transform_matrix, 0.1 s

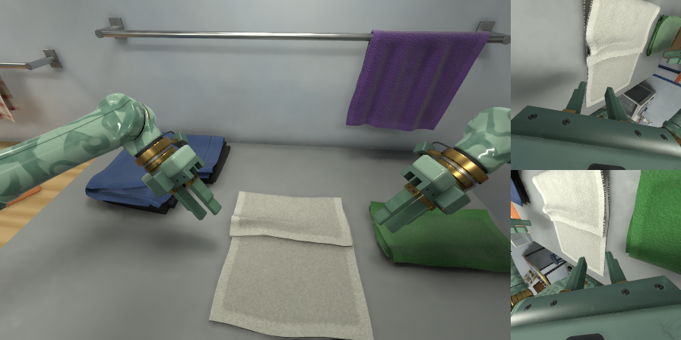R 516 -206 917, -19 61 -77, 19 -75 -64, 35. L 517 128 913, -19 -61 -77, -19 -75 63, 35. Base. Head 5 38. Camera 210 8 1257, 79 7 -62, 9 -100 0
right matrix: 0.965 0.186 -0.186 0.516 0.262 -0.747 0.611 -0.206 -0.025 -0.638 -0.769 0.917; gripper: 0.035
left matrix: 0.964 -0.192 -0.186 0.517 -0.267 -0.750 -0.606 0.128 -0.023 0.633 -0.774 0.913; gripper: 0.035
base: 0.000 0.000 0.000
head: 0.088 0.662

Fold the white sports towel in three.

right matrix: 0.965 0.219 -0.146 0.502 0.262 -0.750 0.608 -0.214 0.024 -0.625 -0.781 0.934
left matrix: 0.963 -0.225 -0.146 0.504 -0.267 -0.747 -0.609 0.136 0.028 0.625 -0.780 0.930
head: 0.089 0.663
